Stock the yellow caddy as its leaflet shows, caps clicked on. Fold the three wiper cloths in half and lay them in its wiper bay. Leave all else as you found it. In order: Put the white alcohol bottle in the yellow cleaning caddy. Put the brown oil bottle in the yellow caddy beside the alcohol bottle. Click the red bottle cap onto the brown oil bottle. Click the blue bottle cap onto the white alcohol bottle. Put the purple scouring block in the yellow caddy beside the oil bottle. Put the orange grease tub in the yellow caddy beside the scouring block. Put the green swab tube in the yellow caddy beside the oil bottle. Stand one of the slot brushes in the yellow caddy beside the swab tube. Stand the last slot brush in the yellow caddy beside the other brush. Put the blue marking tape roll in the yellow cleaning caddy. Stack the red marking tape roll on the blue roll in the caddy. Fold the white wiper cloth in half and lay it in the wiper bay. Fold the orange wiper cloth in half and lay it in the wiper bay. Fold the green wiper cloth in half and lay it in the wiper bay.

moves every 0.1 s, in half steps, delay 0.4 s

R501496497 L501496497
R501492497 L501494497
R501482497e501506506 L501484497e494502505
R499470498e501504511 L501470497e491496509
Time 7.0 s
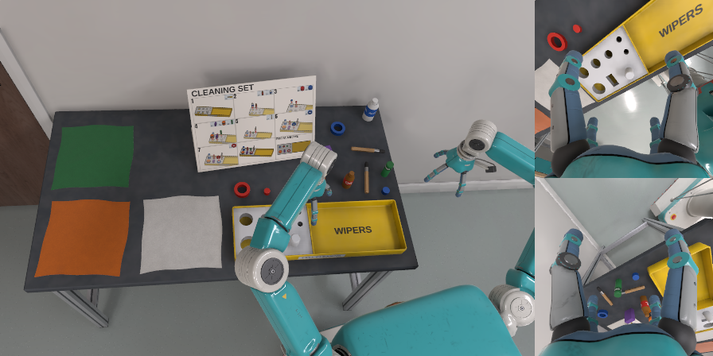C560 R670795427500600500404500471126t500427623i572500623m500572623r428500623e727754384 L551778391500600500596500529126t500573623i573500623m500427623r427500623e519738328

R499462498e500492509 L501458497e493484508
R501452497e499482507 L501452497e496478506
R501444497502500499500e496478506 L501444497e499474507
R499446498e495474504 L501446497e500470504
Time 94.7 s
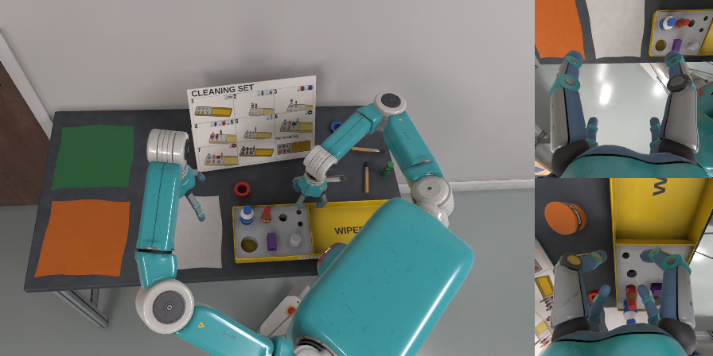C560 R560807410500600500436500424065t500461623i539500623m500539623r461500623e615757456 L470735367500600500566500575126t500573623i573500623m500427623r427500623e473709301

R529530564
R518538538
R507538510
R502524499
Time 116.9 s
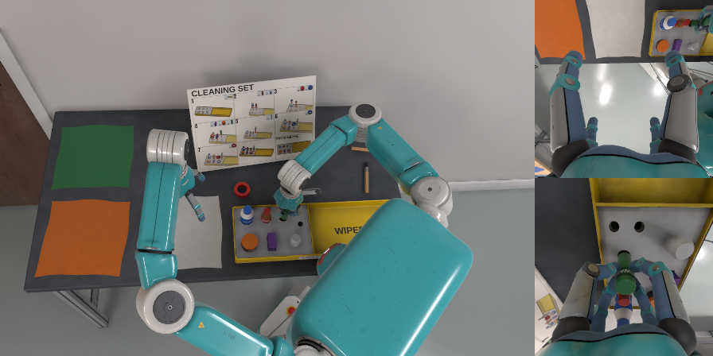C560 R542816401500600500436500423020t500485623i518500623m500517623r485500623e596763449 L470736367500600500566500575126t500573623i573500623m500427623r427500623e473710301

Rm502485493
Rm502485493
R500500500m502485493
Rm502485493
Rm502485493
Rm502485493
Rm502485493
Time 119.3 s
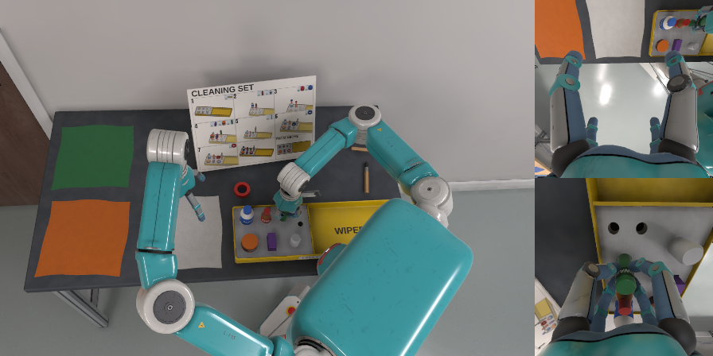C560 R542820402500600500436500423019t500485623i518500623m500517623r485500623e596765449 L470735367500600500566500575126t500573623i573500623m500427623r427500623e473710301

R501508497m503484492
R502504499m503484492
Rm503484492
Rm503484492r514500493
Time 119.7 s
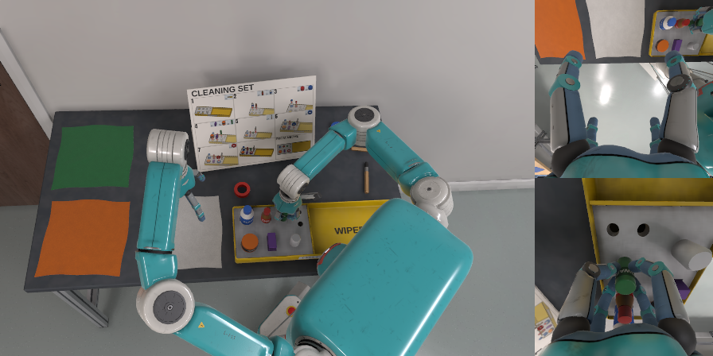C560 R542823402500600500436500423019t500485623i518500623m500517624r485500623e597767449 L470736367500600500566500575126t500573623i573500623m500427623r427500623e473710301

R500498500t501512494i484500492m503483491
Rm503483491r515500492
Rm503483491
Rt500506497i492500496m501491496r508500496
Rt500499500i499500500m500500501r500500501
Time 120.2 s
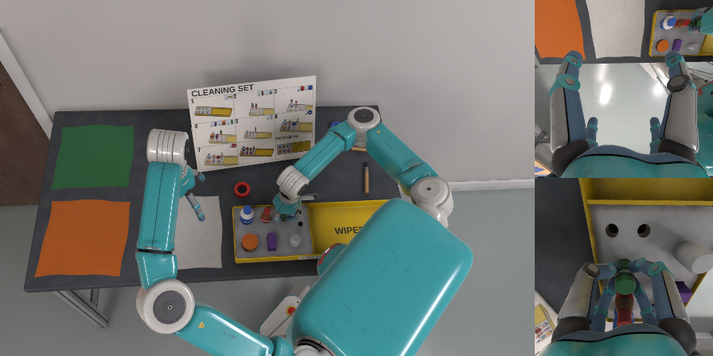C560 R542824402500600500436500423019t500485623i518500623m500517623r485500623e597768448 L470735367500600500566500575126t500573623i573500623m500427623r427500623e473710301

Rt500498500i501500500m500501500r498500500
Rt500498500i503500500m500502500r497500500
Rt500497499i504500499m500503499r497500499
Rt500492500i508500500m500508500r492500500
Rt500493500i506500500m500506499
Ri503500501
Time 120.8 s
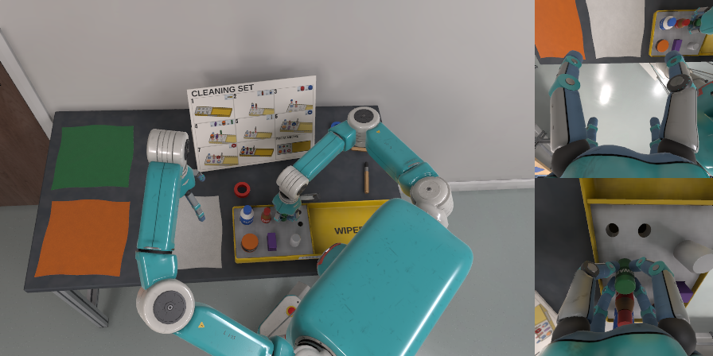C560 R542825402500600500436500423023t500482624i519500623m500519624r483500624e597768448 L470735367500600500566500575126t500573623i573500623m500427623r427500623e473710301

hold
Rm500501500
hold
hold
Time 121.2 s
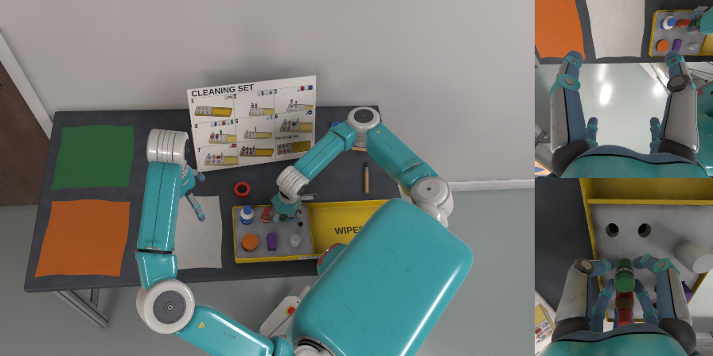C560 R542825402500600500436500423036t500475623i526500623m500525623r476500623e597768448 L470735367500600500566500575126t500573623i573500623m500427623r427500623e473710301

R502472499
R502448499
R502438499
R502442499
R502464499
R502486499
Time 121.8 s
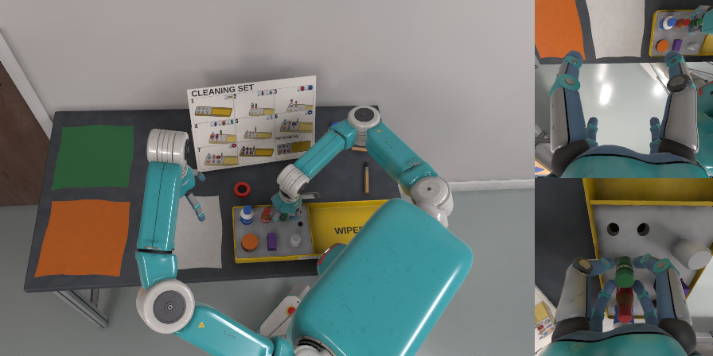C560 R542821402499600500436500423038t500474623i526500624m500526623r474500624e597767449 L470736367500600500566500575126t500573623i573500623m500427623r427500623e473710301

hold
hold
hold
hold
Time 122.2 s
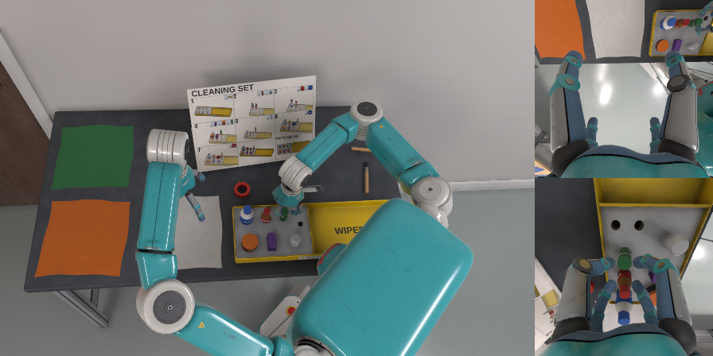C560 R542812402499600500436500423038t500474623i526500624m500526623r474500624e596761450 L470735367500600500566500575126t500573623i573500623m500427623r427500623e473710301

hold
R501500497
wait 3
R515498513500494500500
R531498527500486500500
R550496543500478500500
R563496552500474500500
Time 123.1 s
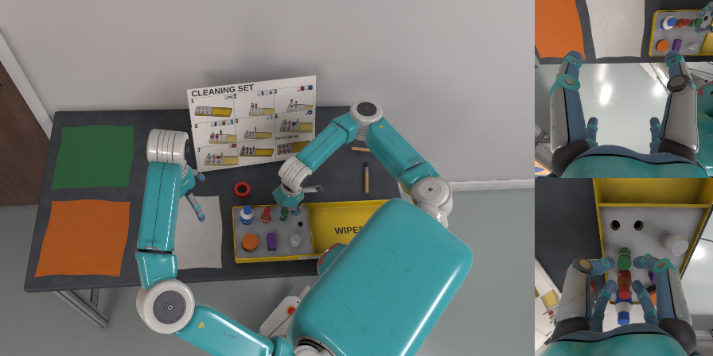C560 R542812401500600500436500423038t500474623i526500624m500526623r474500624e596761449 L470735367500600500566500575126t500573623i573500623m500427623r427500623e473710301

R567498556500472500500
R565498557500470500500
R567496556499470498500
R566498555499470498500
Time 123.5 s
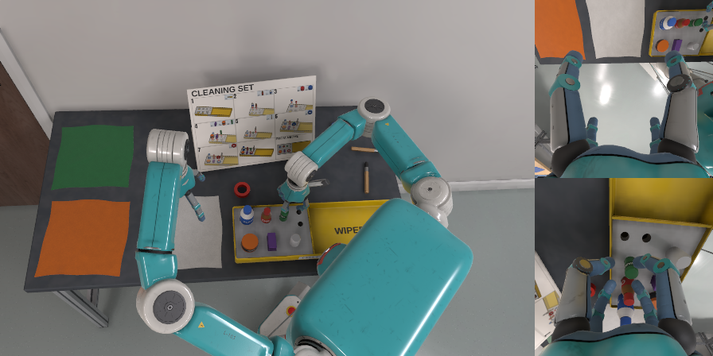C560 R548812407500600500443500418038t500474623i526500624m500526623r474500624e604760453 L470736367500600500566500575126t500573623i573500623m500427623r427500623e473710301

R565500553500470500500
R565500546500470500500e587466496
R559502538500470500500
R555506531498470501500
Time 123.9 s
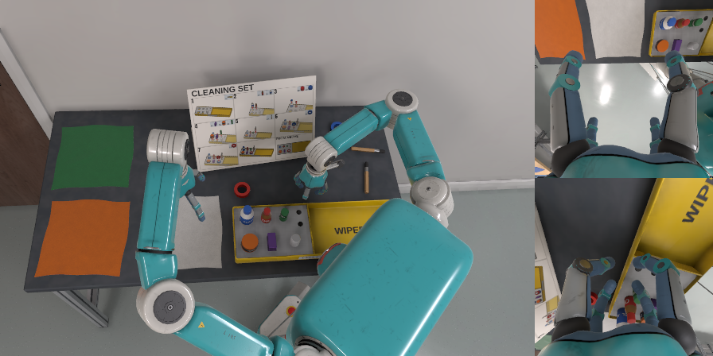C560 R563812420500600500463500407038t500474623i526500624m500526623r474500624e624756458 L470735367500600500566500575126t500573623i573500623m500427623r427500623e473710301

R553508528498470501500
R553506528500470500500
R555506527500470500500
R555506527500470500500
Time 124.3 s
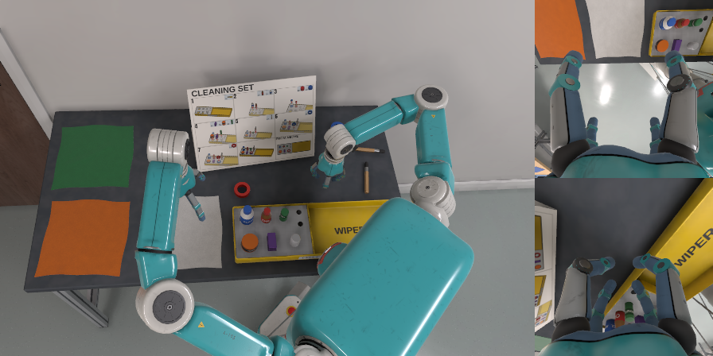C560 R577812431500600500485500401038t500474623i526500624m500526623r474500624e643749457 L470735367500600500566500575126t500573623i573500623m500427623r427500623e473709301

R554506525501470502500
R554506525501468502500
R553506528500468500500
R553506528500470500500
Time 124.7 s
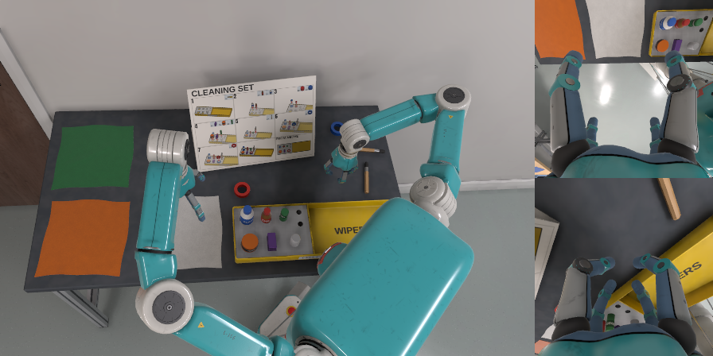C560 R589814437500600500508500400038t500474623i526500624m500526623r474500624e657744453 L470736367500600500566500575126t500573623i573500623m500427623r427500623e473709301

R555506527500470500500
R555506527500470500500
R550508525500470500500
R546514522501470502500
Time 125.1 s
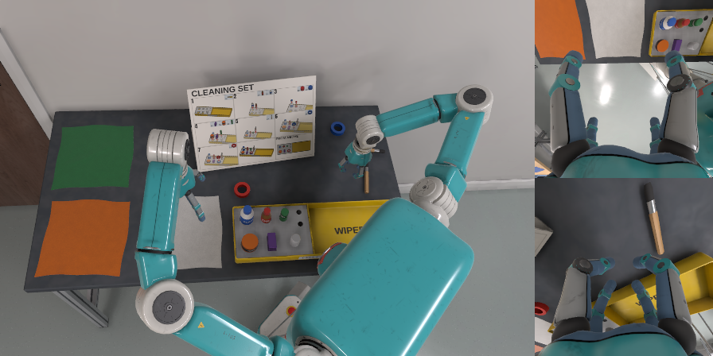C560 R600816443500600500532500405038t500474623i526500624m500526623r474500624e668736447 L470735367500600500566500575126t500573623i573500623m500427623r427500623e473709301

R539528521501476502500
R532542516500484500500
R519546507
R507540501
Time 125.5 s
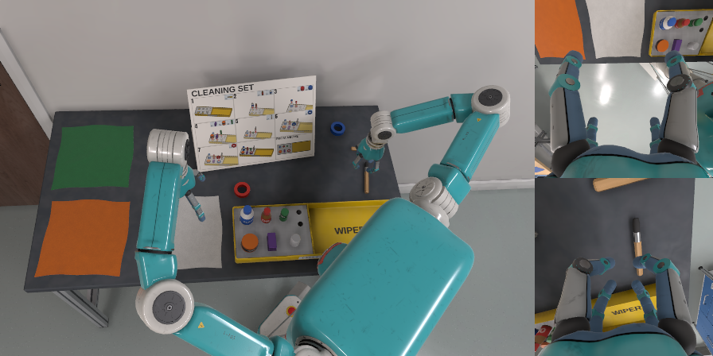C560 R612818449500600500552500415038t500474623i526500624m500526623r474500624e674729441 L470735367500600500566500575126t500573623i573500623m500427623r427500623e473709301

R500522500
R500506500500500500500
hold
hold
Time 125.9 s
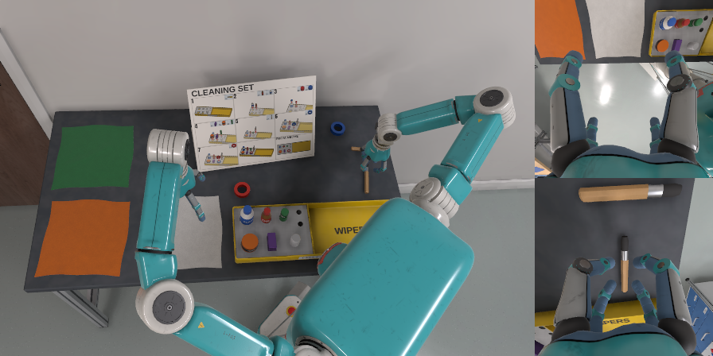C560 R619827452500600500563500422038t500474623i526500624m500526623r474500624e676730441 L470735367500600500566500575126t500573623i573500623m500427623r427500623e473709301

R501502497
R502508499
R502516499
R500522500
R499524498
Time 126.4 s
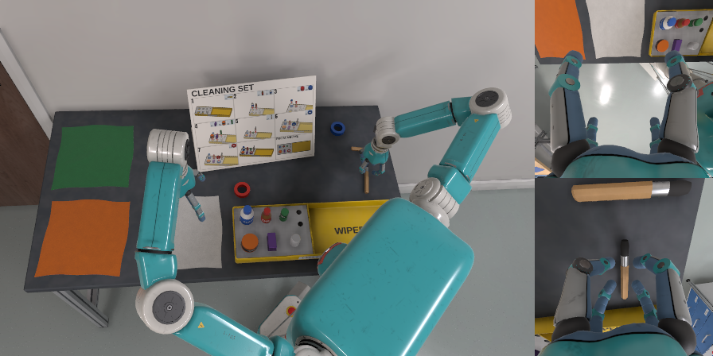C560 R619830452500600500563500422038t500474623i526500624m500526623r474500624e675732442 L470735367500600500566500575126t500573623i573500623m500427623r427500623e473709301

R502522499
R502518499
R502512499
hold
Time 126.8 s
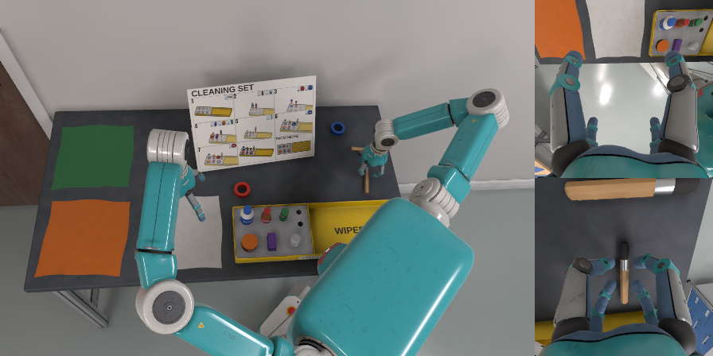C560 R619834452500600500563500423038t500474623i526500624m500526623r474500624e674735443 L470735367500600500566500575126t500573623i573500623m500427623r427500623e473709301

hold
hold
Rt500505500i495500500m500496500r506500500
hold
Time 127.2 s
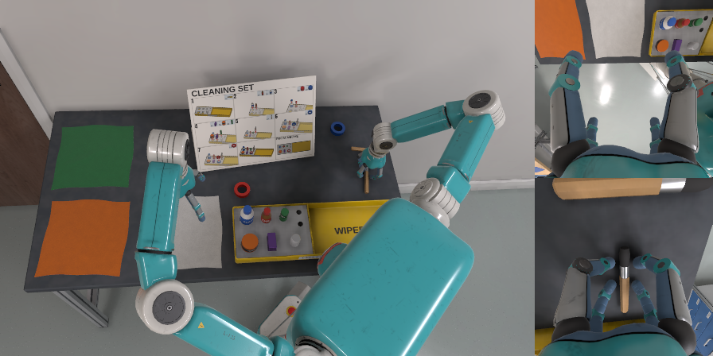C560 R619838452500600500563500422038t500475623i526500623m500526623r474500623e673738444 L470735367500600500566500575126t500573623i573500623m500427623r427500623e473709301

R502506499t500506500m500495500
Rt500505500i494500500m500495500r507500499
Rt500505500m500495500r508500499
Rt500505500i493500499m500495500
Rt500505500i494500500m500495500r506500500
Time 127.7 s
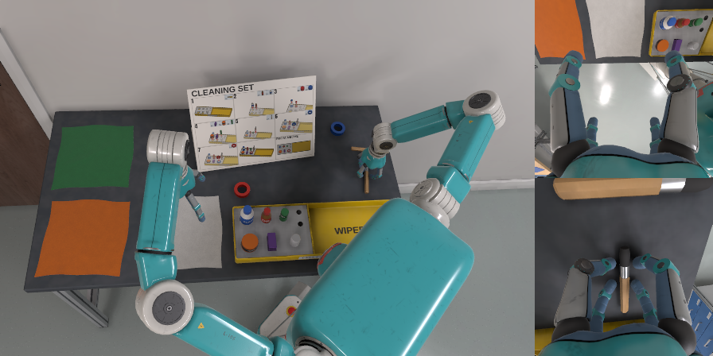C560 R619837452500600500563500422033t500478623i525500624m500523623r475500624e674738444 L470735367500600500566500575126t500573623i573500623m500427623r427500623e473709301

Rt500506500i494500500m500497500r506500500
Ri494500500m500500499r501500500
Rt500501499i493500499m500500499r500500499
Rt500503498i495500498m500496498r505500498
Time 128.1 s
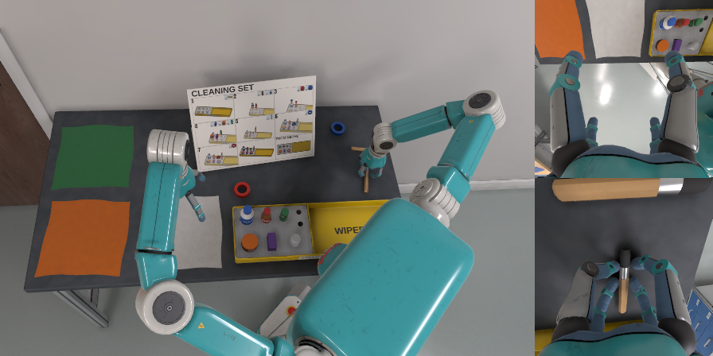C560 R619838453500600501563500422021t500484623i523500624m500518623r481500623e674737444 L470735367500600500566500575126t500573623i573500623m500427623r427500623e473709301

Rt500509496i487500495m500486495r514500494
Rt500515492i479500490m500478489r522500488
Rt500517490i473500486m500474485r525500485
hold
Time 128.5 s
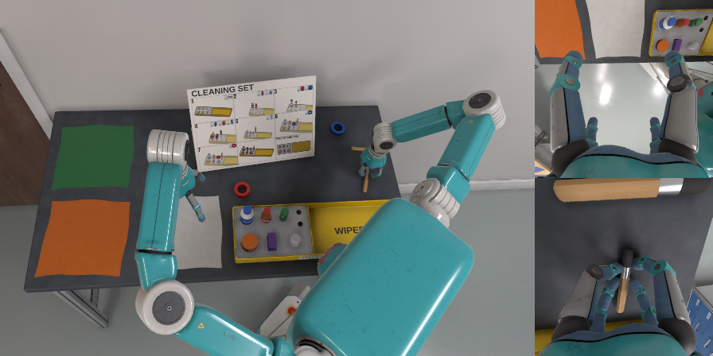C560 R619837453501600501563500422018t500487624i522500624m500519623r482500624e674737444 L470735367500600500566500575126t500573623i573500623m500427623r427500623e473709301

Ri476500487r523500486
hold
hold
R498502496
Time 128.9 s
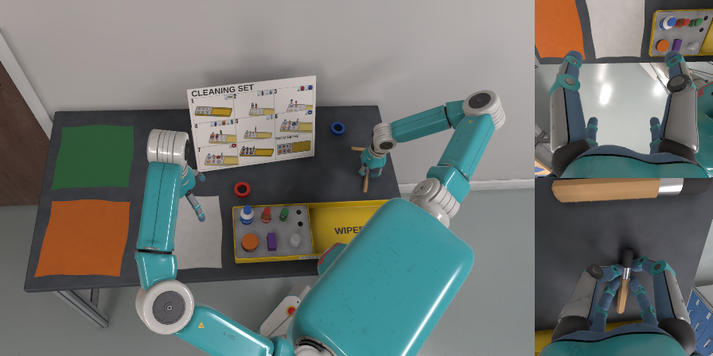C560 R619838453501600501563500422014t500490623i520500623m500516623r486500623e673738444 L470735367500600500566500575126t500573623i573500623m500427623r427500623e473709301

R498498496
R498490496
R500484496
R501480497
R500480500
R501480502
R502482499
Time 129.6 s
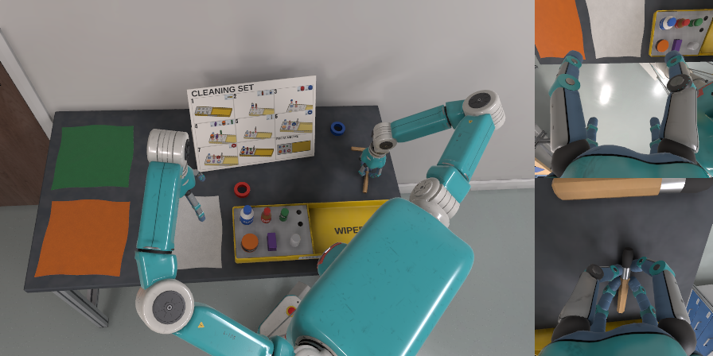C560 R619837453500600500563500422013t500490623i519500623m500516623r486500623e674737444 L470736367500600500566500575126t500573623i573500623m500427623r427500623e473709301

R502482499
R500482500
R500484500
R501488497
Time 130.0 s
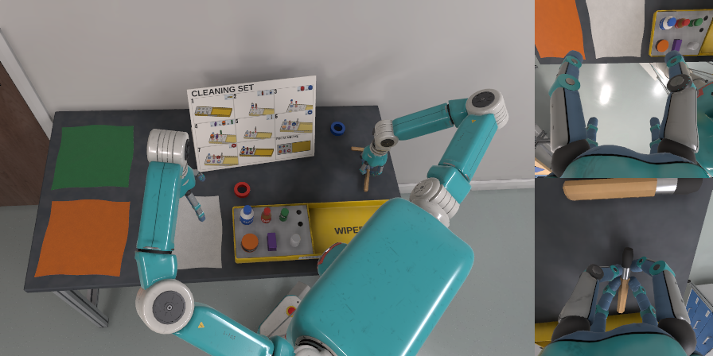C560 R619833452500600500563500423013t500490623i519500623m500516623r486500623e674735443 L470735367500600500566500575126t500573623i573500623m500427623r427500623e473709301

hold
hold
hold
R500494500i477501488r522501487 L502494499
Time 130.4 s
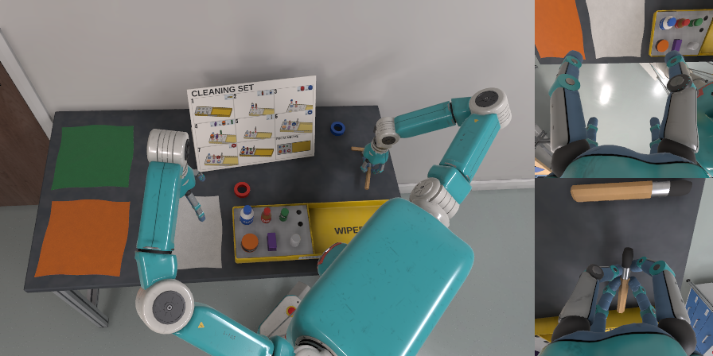C560 R619830452500600500563500422013t500490623i519500623m500516623r486500623e675732442 L470735367500600500566500575126t500573623i573500623m500427623r427500623e473709301

R500482500e502486499 L502480499e499490503
R502464499i477501488m500475485r522501487e504470498 L502462499e497478504
R502452499i477501488r523501487e504460498 L503452496e498468505
R502446499i477501488r523501487e505458496 L503448496e501466506
R500450500i477501487r523501486e505460496 L500450500e501466506
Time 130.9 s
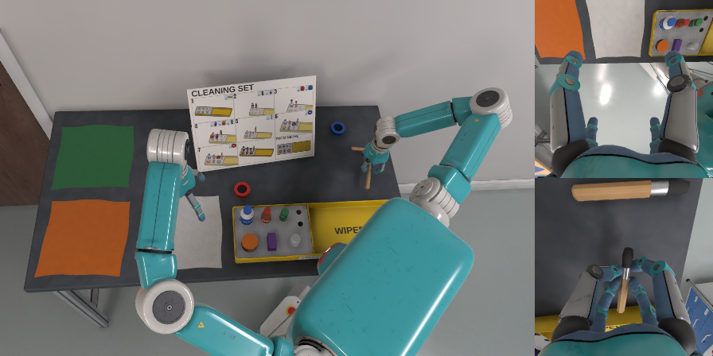C560 R619829452500600500563500422013t500490623i519500623m500516623r486500623e675732441 L470735367500600500566500575126t500573623i573500623m500427623r427500623e473709301

R502456499i477501488r523501486e504462498 L500454500e500464504
R500456500i477501488r523501486e502464499 L502456499e499464503
R502462499i477502488r523502486e503468501 L502462499e496468502
R501474497i477502488r523502486e502478504 L502476499e494478501
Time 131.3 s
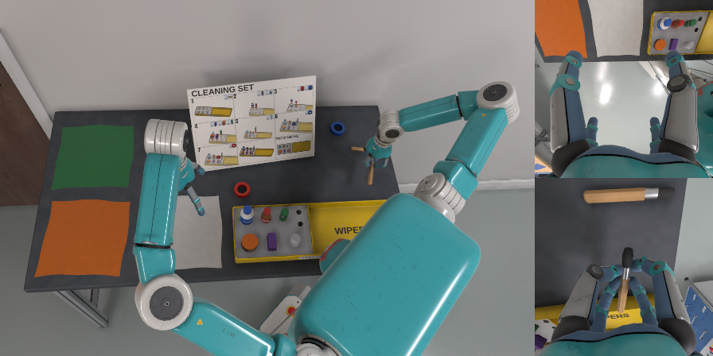C560 R619820452500600500563500422013t500490623i519500623m500516623r486500623e676724441 L470726367500600500566500575126t500573623i573500623m500427623r427500623e473703302

Ri477502488r523502486e501494502
Ri477502488r523502486
R502498499i477502488r523502486
Ri477502488r523502486
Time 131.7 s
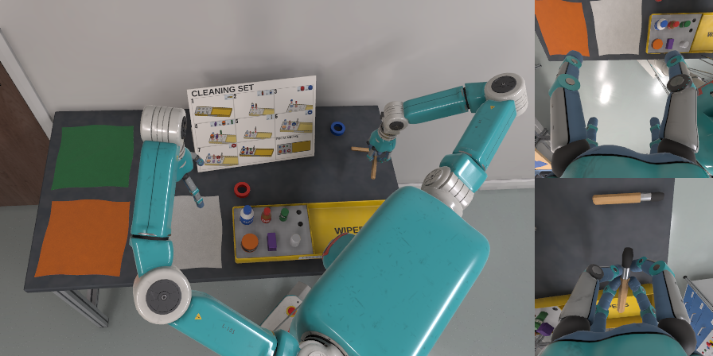C560 R619811452500600500563500422013t500490623i519500623m500516623r486500623e677715440 L470716367500600500566500575126t500573623i573500623m500427623r427500623e473695303

Ri477502488r523502486
R499498503503498501500i477502488r523502486
R496500506507494501500i477502488r523502486
R493504512512490503500i477502488r523502486
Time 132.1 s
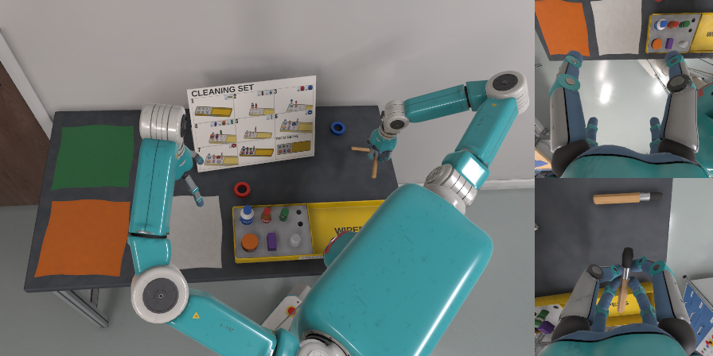C560 R619810452500600500563500422013t500490623i519500623m500516623r486500623e677715441 L470716367500600500566500575126t500573623i573500623m500427623r427500623e472694303

R490506520519486502500i477502488r523502486
R487506524522484505500i477502488r523502486
R484506523525482506500i477502488r523502486
R482506522525480506500i477502488r523502486
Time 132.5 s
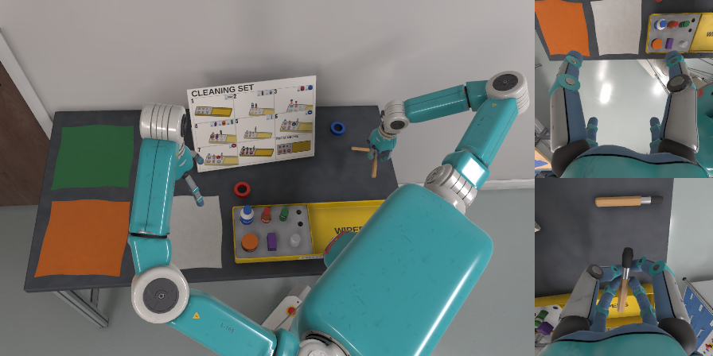C560 R619810453500600502565502424013t500490623i519500623m500516623r486500623e677715441 L470716367500600500566500575126t500573623i573500623m500427623r427500623e473694303

R478502519523480507500i477502488r523502486
R475500517521480507500i477502488r523502486
R473500513521480507500i477502488m500475484r523502486
R472500511522480509500i477502488r523502486
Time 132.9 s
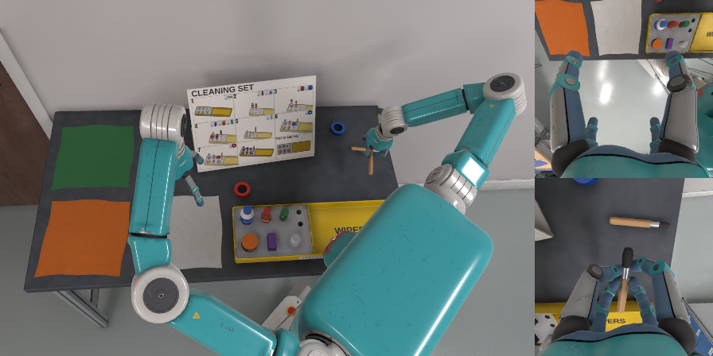C560 R616812459496598518573515434013t500490623i519500623m500516623r486500623e677718442 L470715367500600500566500575126t500573623i573500623m500427623r427500623e473694303

R469498509520480510500i477502488r523502486
R464496504519480511500i477502488r523502486
R462496500520480513500i477503488r523502486
R463496498520478513500i477503488r523502486
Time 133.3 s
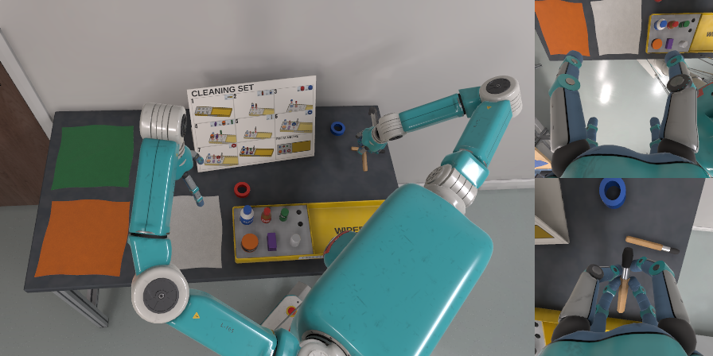C560 R610813463487594533581529449013t500490623i519500623m500516623r486500623e676722442 L470715367500600500566500575126t500573623i573500623m500427623r427500623e473694303

R464494495517478512500i477503488r523503486
R460492491517478512500i477503488r523503486
R458492487518478514500i477503488r523503486
R459492484516478515500i477503488r523503486
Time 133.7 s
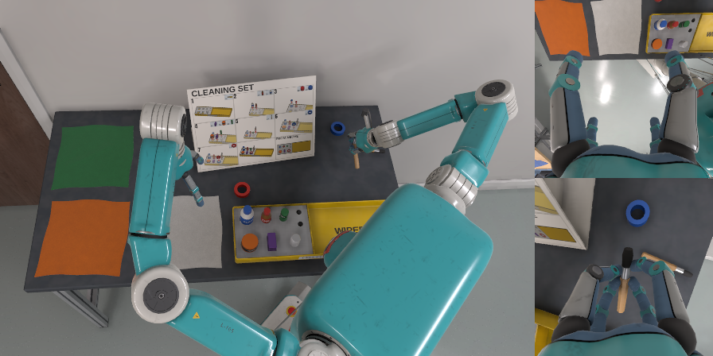C560 R602812465474586544585542468013t500490623i519500623m500516623r486500623e676726443 L470715367500600500566500575126t500573623i573500623m500427623r427500623e473694303

R460492482516478515500i477503488r523503486
R460492477516478515500i477503488r523503486
R459490471514476515500i477503488r523503486
R460490468512476516500i477503488r523503486
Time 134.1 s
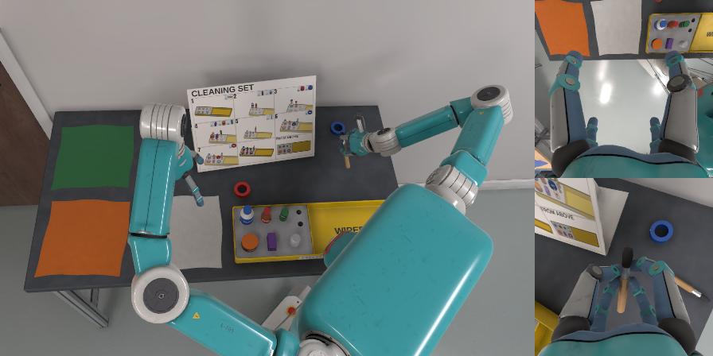C560 R592811463458577549584553489013t500490623i519500623m500516623r486500623e676732443 L470715367500600500566500575126t500573623i573500623m500427623r427500623e473694303

R461492465512476516500i477503488r523503486
R463490465514478515500i477503488r523503486
R464490462513478514500i477503488m499474484r523503486
R465490459511476514500i477503488m499474484r523503486
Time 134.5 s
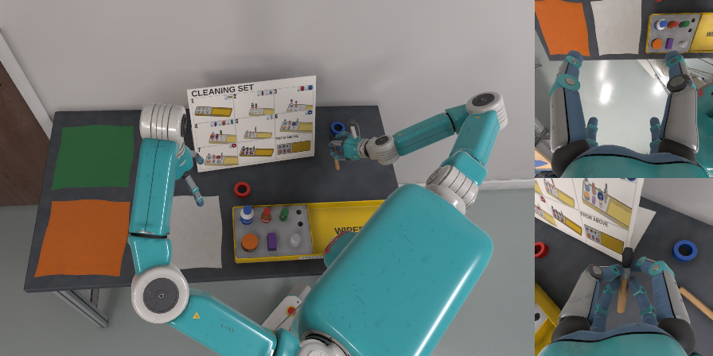C560 R583810458442566548578562510013t500490623i519500623m500516623r486500623e676739443 L470715367500600500566500575126t500573623i573500623m500427623r427500623e473694303

R467490456511476517500i477503488m499474484r523503486
R470490452511476517500i477503488m499474484r523503486
R471490450512476516500i477503488m499474484r523503486
R470490448512476516500i477503488m499474484r523503486
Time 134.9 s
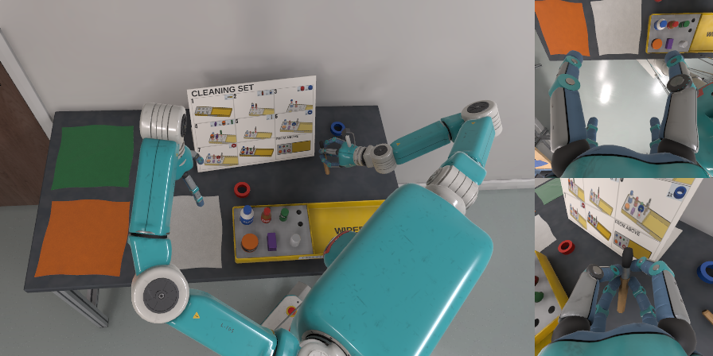C560 R574808450427554543567568529013t500490623i519500623m500516623r486500623e675746442 L470715367500600500566500575126t500573623i573500623m500427623r427500623e473694303

R474490446511476517500i477503488m499474484r523503486
R477490444511476517500i477503488m499474484r523503486
R481490442511476517500i477503488m499474484r523503486
R482490440510476515500i477503488m499474484r523503486
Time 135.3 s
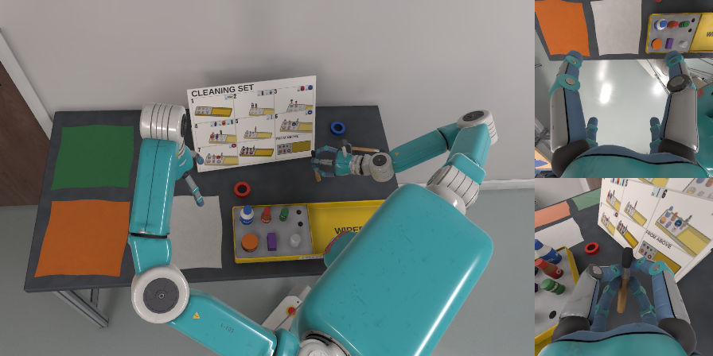C560 R566806440415541532552572546013t500490623i519500623m500516623r486500623e675754439 L470715367500600500566500575126t500573623i573500623m500427623r427500623e473694303

R484490439510476515500i477503488m499474484r523503486
R486490438509476518500i477503488m499474484r523503486
R489490436509476518500i477503488m499474484r523503486
R494488436511476517500t500515491i477503488m499474484r523503486
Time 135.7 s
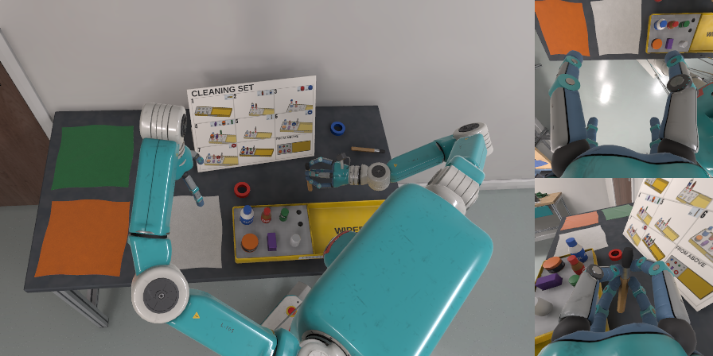C560 R561804427406528518533573560013t500490623i519500623m500516623r486500623e676763435 L470715367500600500566500575126t500573623i573500623m500427623r427500623e473694303

R497492444510478515500i477503488m499474484r523503486e505536460
R499496447509482514500i478504488m499474484r523503486e486500513
R497498448509480514500i478504488m499474484r523503486 L500498500
R499502447509478514500i478504488m499474484r523503486
